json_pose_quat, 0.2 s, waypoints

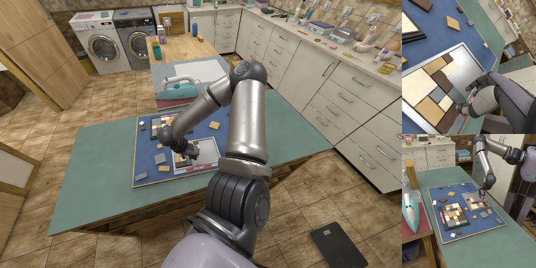R 308 -296 60, 15 15 -98, -68 -70 -21, 19, tips 13 17 104, 13 61 105, 6 36 62, -8 34 55. Base. Head -57 52. Camera 91 -65 634, 34 -51 -79, -84 -55 0
{"arm": {"position": [0.308, -0.296, 0.060], "rotation": [0.096, -0.922, 0.373, -0.040], "gripper": 0.019, "thumb": [0.013, 0.017, 0.104], "index": [0.013, 0.061, 0.105], "middle": [0.006, 0.036, 0.062], "ring": [-0.008, 0.034, 0.055]}, "base": [0.000, 0.000, 0.000], "head": [-0.990, 0.910]}

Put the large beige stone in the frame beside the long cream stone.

{"arm": {"position": [0.308, -0.296, 0.062], "rotation": [0.095, -0.922, 0.372, -0.040], "gripper": 0.020, "index": [0.013, 0.062, 0.105], "middle": [0.006, 0.037, 0.061]}}
